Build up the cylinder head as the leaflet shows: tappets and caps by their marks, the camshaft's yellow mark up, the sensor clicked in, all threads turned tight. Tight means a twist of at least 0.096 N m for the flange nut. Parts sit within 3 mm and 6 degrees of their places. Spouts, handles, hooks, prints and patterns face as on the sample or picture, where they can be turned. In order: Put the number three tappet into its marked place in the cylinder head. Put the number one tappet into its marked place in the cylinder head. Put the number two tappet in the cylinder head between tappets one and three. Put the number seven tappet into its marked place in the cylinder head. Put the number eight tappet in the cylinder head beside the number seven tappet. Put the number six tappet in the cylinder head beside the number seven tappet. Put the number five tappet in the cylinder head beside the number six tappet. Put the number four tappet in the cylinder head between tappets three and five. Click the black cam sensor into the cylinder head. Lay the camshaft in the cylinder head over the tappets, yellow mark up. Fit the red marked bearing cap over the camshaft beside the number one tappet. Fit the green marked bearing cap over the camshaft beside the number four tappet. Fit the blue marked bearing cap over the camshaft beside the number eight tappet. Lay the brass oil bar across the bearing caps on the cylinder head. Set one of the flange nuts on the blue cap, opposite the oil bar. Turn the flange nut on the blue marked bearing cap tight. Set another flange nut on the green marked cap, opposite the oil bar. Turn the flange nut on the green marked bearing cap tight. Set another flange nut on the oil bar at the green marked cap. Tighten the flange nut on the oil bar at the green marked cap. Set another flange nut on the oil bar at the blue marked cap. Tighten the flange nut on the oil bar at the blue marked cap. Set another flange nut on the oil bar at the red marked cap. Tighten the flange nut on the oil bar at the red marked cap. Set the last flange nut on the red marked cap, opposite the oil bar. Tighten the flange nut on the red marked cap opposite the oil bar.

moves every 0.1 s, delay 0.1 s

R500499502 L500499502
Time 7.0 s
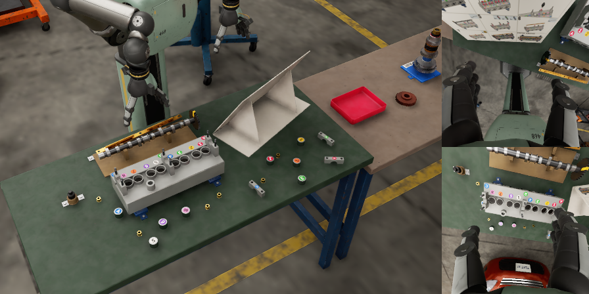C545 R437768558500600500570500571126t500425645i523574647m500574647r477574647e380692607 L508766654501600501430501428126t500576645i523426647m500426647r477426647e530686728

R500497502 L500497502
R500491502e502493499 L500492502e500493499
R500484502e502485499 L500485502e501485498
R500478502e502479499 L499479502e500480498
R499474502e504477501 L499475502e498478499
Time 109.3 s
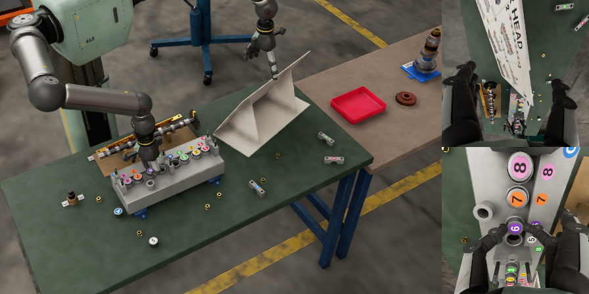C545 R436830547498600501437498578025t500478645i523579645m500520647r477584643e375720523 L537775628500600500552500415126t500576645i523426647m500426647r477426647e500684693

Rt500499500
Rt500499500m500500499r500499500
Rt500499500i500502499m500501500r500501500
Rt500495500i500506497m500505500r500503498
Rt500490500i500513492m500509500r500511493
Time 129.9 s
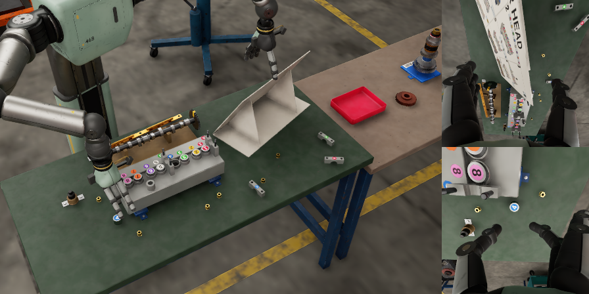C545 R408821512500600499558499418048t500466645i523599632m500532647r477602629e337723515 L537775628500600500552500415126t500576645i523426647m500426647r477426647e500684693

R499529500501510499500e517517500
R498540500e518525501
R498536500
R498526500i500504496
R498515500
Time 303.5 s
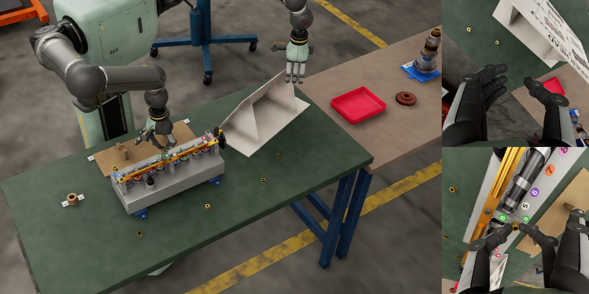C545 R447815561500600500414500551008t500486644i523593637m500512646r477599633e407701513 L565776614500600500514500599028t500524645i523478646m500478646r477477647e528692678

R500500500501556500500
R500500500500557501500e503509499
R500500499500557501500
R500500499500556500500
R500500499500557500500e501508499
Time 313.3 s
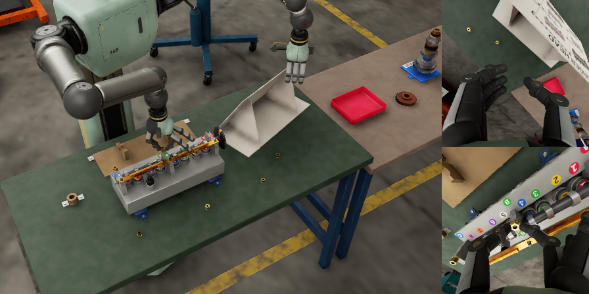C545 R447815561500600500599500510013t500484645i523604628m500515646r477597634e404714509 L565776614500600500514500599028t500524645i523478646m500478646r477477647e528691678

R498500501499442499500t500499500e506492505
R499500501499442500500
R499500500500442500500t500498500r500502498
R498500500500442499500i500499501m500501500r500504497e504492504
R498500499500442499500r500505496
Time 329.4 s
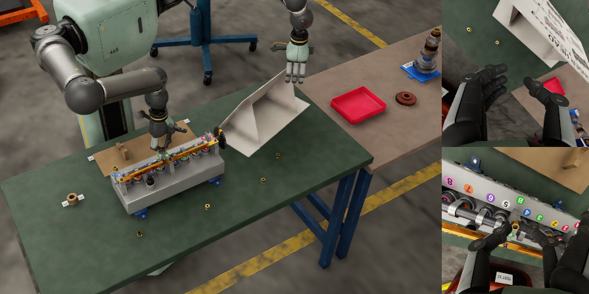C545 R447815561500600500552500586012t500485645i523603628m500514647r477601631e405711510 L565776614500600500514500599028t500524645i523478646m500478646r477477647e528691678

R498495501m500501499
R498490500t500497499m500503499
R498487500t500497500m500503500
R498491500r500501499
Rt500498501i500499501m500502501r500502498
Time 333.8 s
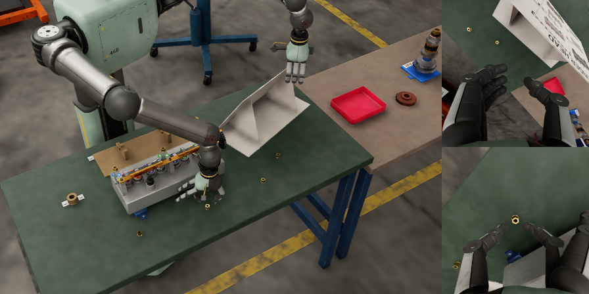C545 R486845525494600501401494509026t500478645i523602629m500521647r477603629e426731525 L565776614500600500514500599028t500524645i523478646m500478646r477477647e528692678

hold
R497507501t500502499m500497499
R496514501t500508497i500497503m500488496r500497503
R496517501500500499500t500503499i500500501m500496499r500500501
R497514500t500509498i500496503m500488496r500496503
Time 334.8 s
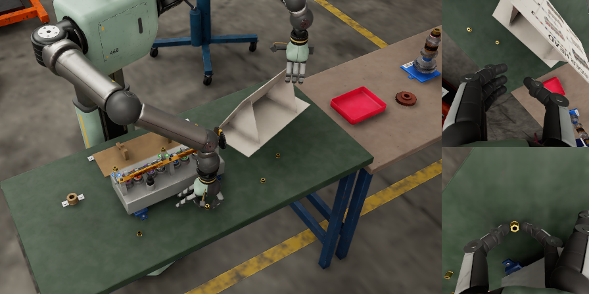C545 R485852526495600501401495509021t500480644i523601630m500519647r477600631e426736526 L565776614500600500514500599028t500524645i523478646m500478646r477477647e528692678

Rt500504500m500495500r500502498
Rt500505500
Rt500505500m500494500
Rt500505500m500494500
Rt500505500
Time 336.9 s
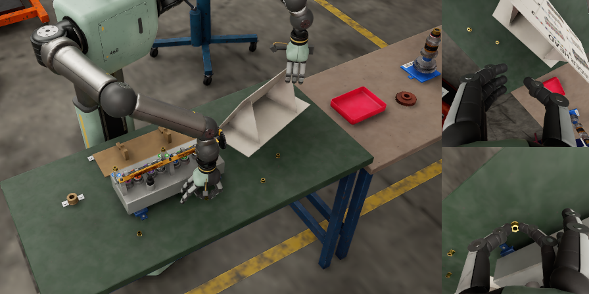C545 R485837526495600499401495489008t500486644i523583643m500512646r477583643e424723523 L565776614500600500514500599028t500524645i523478646m500478646r477477647e528692678

R482462511499452500500e491466497
R478466515499449500500i500497501r500497501e489469497
R475473517499450500500i500497501r500497501e490469500
R472477519498450500500
R470479521498450500500
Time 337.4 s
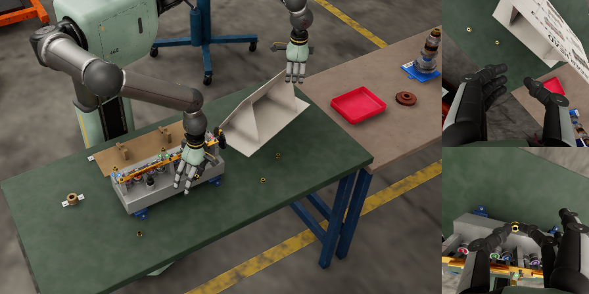C545 R476818532498600494446494416008t500486644i523579644m500512646r477579644e417702520 L565776614500600500514500599028t500524645i523478646m500478646r477477647e528692678

R467480523499451501500
R466481524499454501500
R467485522499461501500
R470491519499471500500
R479500513500484500500
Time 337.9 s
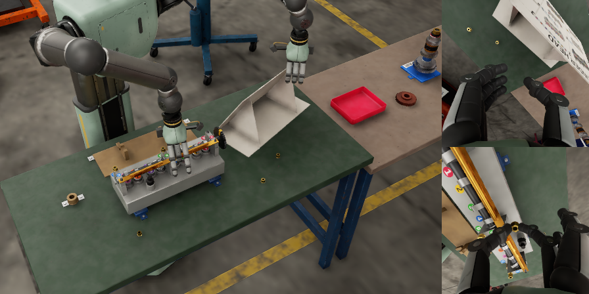C545 R460808545503600492530491405008t500486644i523578645m500512646r477578645e408687521 L565776614500600500514500599028t500524645i523478646m500478646r477477647e528692678

R489507508500494501500
R495508503
R497504501
hold
hold
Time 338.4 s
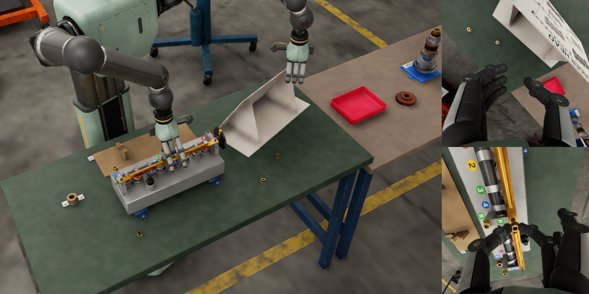C545 R454809549504600492544491411008t500486644i523578645m500512646r477578645e408686520 L565776614500600500514500599028t500524645i523478646m500478646r477477647e528692678

hold
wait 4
R499500500
hold
hold
R498500500
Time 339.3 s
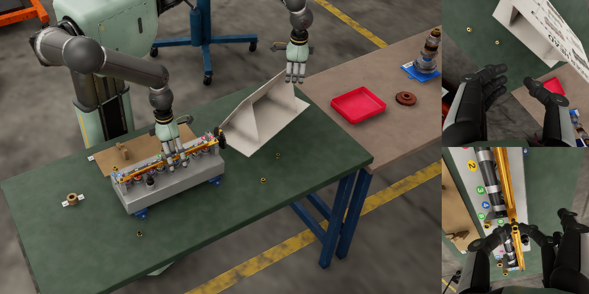C545 R454810549504600492544491411008t500486644i523578645m500512646r477578645e408686520 L565776614500600500514500599028t500524645i523478646m500478646r477477647e528692678

hold
Ri500506497r500506497
Ri500508496r500508496
Ri500508496r500508496
Ri500508496r500508496
Ri500508495r500508495
Ri500508495r500508495
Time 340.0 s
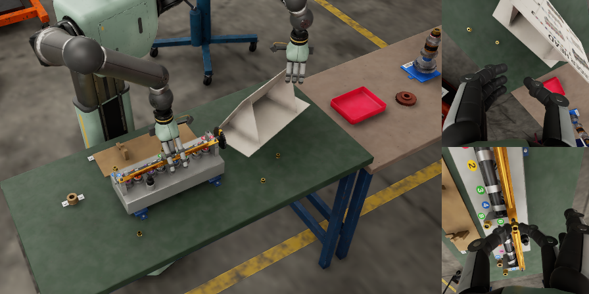C545 R454810549504600492544491411008t500486644i523588640m500512646r477588640e408686520 L565776614500600500514500599028t500524645i523478646m500478646r477477647e528692678

Ri500507495r500507495
Ri500507495r500507495
hold
hold
R498502501
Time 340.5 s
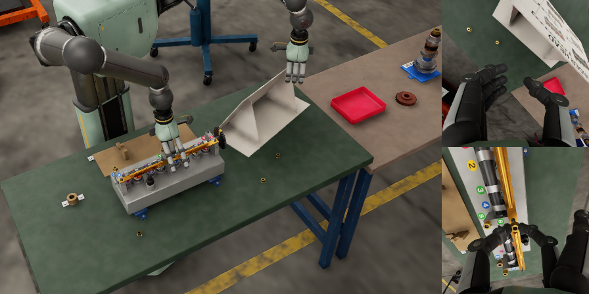C545 R454810549504600492544491411008t500486644i523598633m500512646r477597633e408686520 L565776614500600500514500599028t500524645i523478646m500478646r477477647e528692678

R498503502e506502503
R498505501e507503503
R498505500
R498506500
R498506500
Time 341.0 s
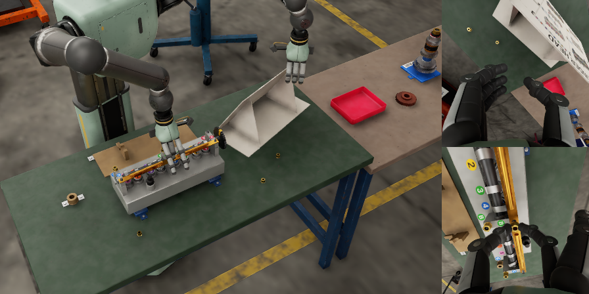C545 R454812549504600492544491411008t500486644i523598633m500512646r477598633e409687521 L565776614500600500514500599028t500524645i523478646m500478646r477477647e528692678

R499505500
R499504500
R498503501
hold
hold
hold
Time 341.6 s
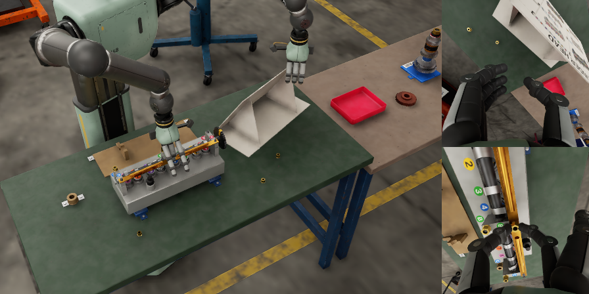C545 R454814549504600492544491411008t500486644i523598633m500512646r477598633e410689521 L565776614500600500514500599028t500524645i523478646m500478646r477477647e528692678

hold
R498501500502511499500
R498500500503525499500
R498500500504540499500
R498500499505552499500e497513492
R498500499505556500500
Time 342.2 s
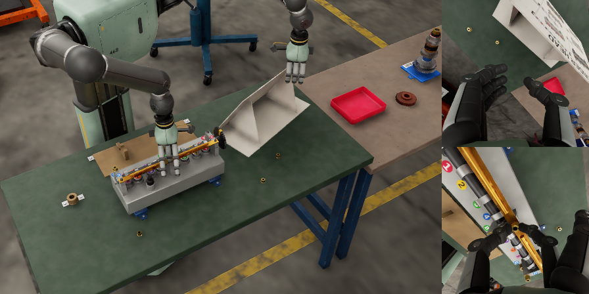C545 R454814549503600495501495400008t500486644i523598633m500512646r477598633e408692518 L565776614500600500514500599028t500524645i523478646m500478646r477477647e528692678

R498500500505557500500
R498500500504557501500
R498500500503558501500e498512494
R498500500502557501500
R499500500501556501500
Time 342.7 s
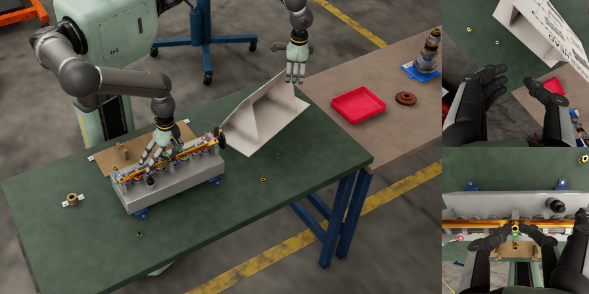C545 R454814549500600500412500453008t500485645i523598633m500512646r477598633e404698513 L565776614500600500514500599028t500524645i523478646m500478646r477477647e528692678

R499500500501557500500
R499499500501558500500e500511497
R499500500501557501500
R499500500500556501500
R499499499500558500500
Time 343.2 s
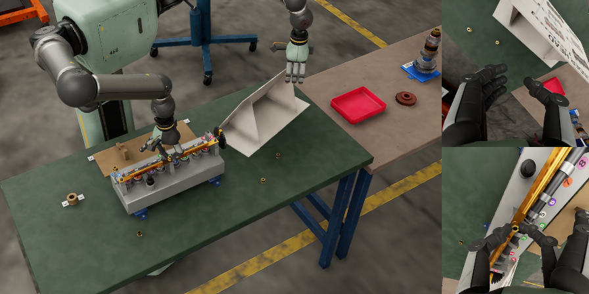C545 R454814549500600501416500555008t500486645i523598633m500512646r477598633e402705510 L565776614500600500514500599028t500524645i523478646m500478646r477477647e528692678

R499499499501558500500e500509498
R499500499501558500500
R499500499501557501500
R499499499501557501500
R499499499500557501500e503508500
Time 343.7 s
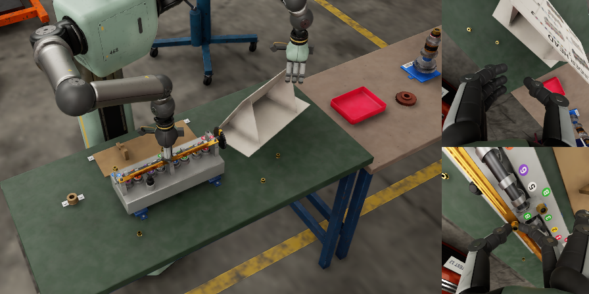C545 R454814549500600501510499600008t500486644i523598633m500512646r477598633e400711507 L565776614500600500514500599028t500524645i523478646m500478646r477477647e528692678

R499500498500558501500
R499499498500558501500e504506501
R499499499501557500500e505496503
R499500498501557500500
R499499498501558501500e503504501
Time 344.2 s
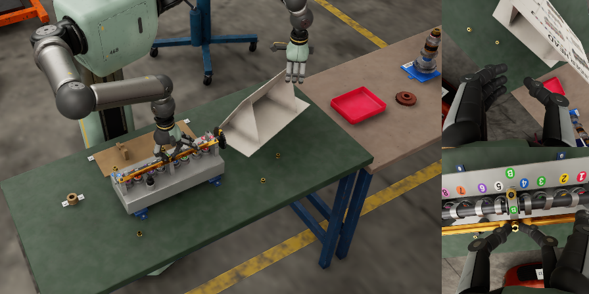C545 R454814549501600501592499538008t500486645i523598633m500512646r477598633e400713507 L565776614500600500514500599028t500524645i523478646m500478646r477477647e528692678

R498499498500553501500
R498499498500533500500
R498499498500512500500
hold
hold
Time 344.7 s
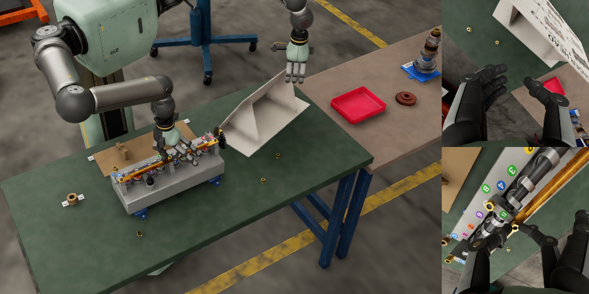C545 R454814549500600501597500477008t500486645i523598633m500512646r477598633e399716506 L565776614500600500514500599028t500524645i523478646m500478646r477477647e528692678

Rt500509496i500504496m500485493r500504496
R498499499499497500500t500503499i500501499m500495498r500501499
R498499499499494500500t500499500i500499501m500501500r500499501
R498500498500488500500i500498502r500498502
R498500499500470499500t500499500
R498500500499453499500m500501500e507491504
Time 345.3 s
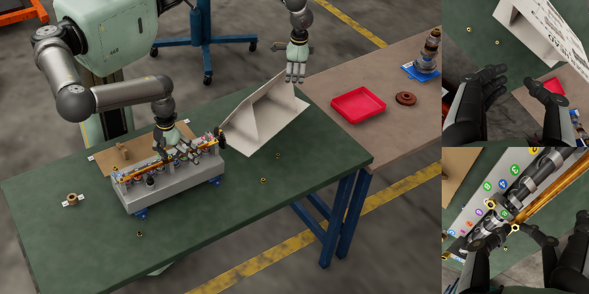C545 R454814549500600500599500486012t500484645i523599632m500514647r477599632e399716506 L565776614500600500514500599028t500524645i523478646m500478646r477477647e528692678

R499500500499445499500t500497500m500503500
R499500501499443499500
R498500501499443499500m500502499e507492505
R498499500499443499500t500499500i500501499r500501499
R498499500499443499500i500503498m500501500r500503498
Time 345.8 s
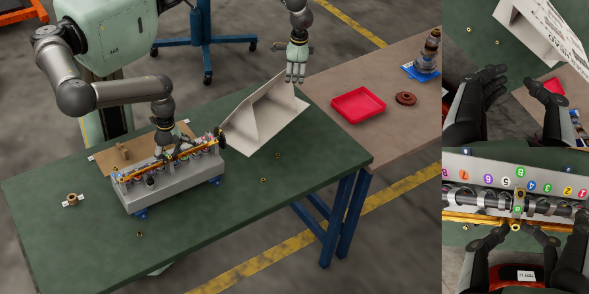C545 R454814549501600500566499575017t500481645i523598633m500517647r477598633e401711508 L565776614500600500514500599028t500524645i523478646m500478646r477477647e528691678

R498500500499442499500i500504497r500504497e507489506
R498500500499442499500
R498499501499443499500i500501499r500501499
R498500501499444499500e509491507
R498500500499443499500
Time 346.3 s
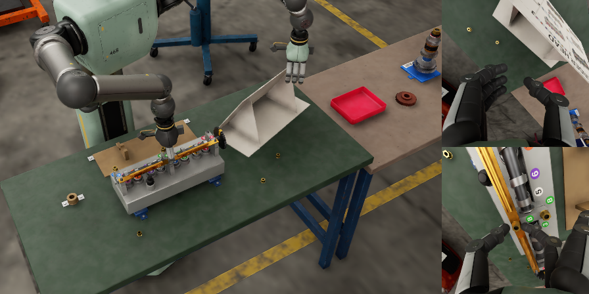C545 R454814549501600500465500594019t500481645i523602630m500518647r477602630e402705509 L565776614500600500514500599028t500524645i523478646m500478646r477477647e528692678

R498500500499443499500i500502498r500502498
R498500500499443499500e508490508
R499500500499443499500
R499499500499443499500r500503497
R498499501499443499500e509489509
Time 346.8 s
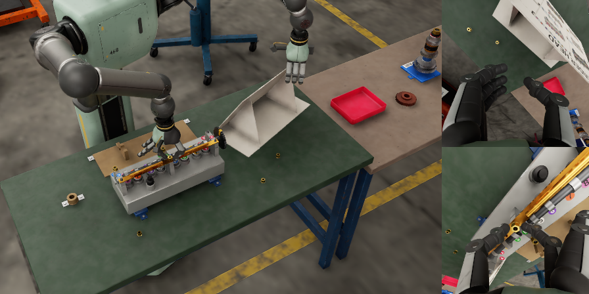C545 R454814549501600500401501513019t500481645i523600631m500518647r477600631e404699512 L565776614500600500514500599028t500524645i523478646m500478646r477477647e528692678

R498500500499443499500
R498500500499444499500
R498500500500443499500e505500504
R498500500500443499500
R498500500499443499500e505500503
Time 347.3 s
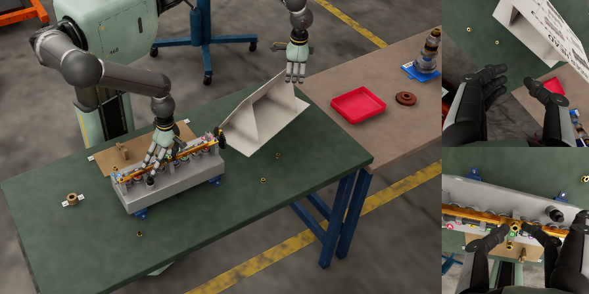C545 R454814549501600500441500419019t500481645i523600631m500518647r477600631e406694515 L565776614500600500514500599028t500524645i523478646m500478646r477477647e528692678

R498499500499443499500e504504501
R498500500499446499500
R499500500500467499500
R499499500500489500500
hold
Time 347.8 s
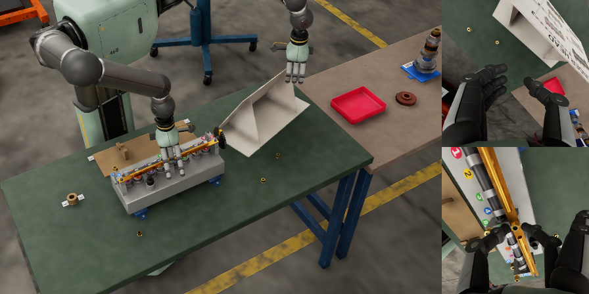C545 R454814549501600500530500405019t500481645i523600631m500518647r477600631e406693516 L565776614500600500514500599028t500524645i523478646m500478646r477477647e528692678

R498500500
Rt500504500i500502498m500498500r500502498
Rt500507499m500494498
hold
Rt500507498i500502498m500494498r500502498
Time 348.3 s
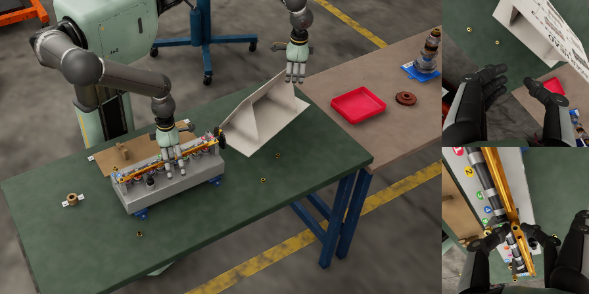C545 R454814549500600500531500405012t500484645i523600632m500515646r477600632e406693516 L565776614500600500514500599028t500524645i523478646m500478646r477477647e528692678

Rt500507498m500495498
Ri500502498r500502498
Ri500502498m500494498r500502498
Rr500502498
Ri500502498r500502498
Ri500502498r500502498
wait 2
R499500499500522500500
R499500499500545500500
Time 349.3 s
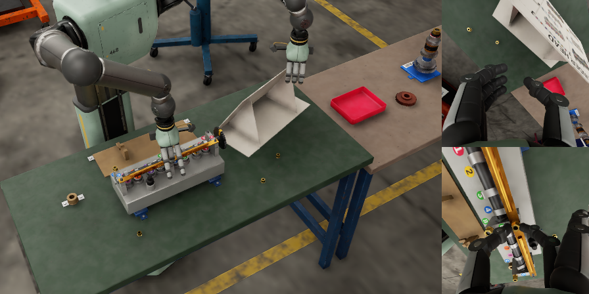C545 R454814549500600500527500404010t500486645i523597634m500514645r477596635e406693516 L565776614500600500514500599028t500524645i523478646m500478646r477477647e528692678

R499499499501554500500
R498500499501556501500
R498500499501556501500e502512497
R499500500500555501500
R498500500500555501500
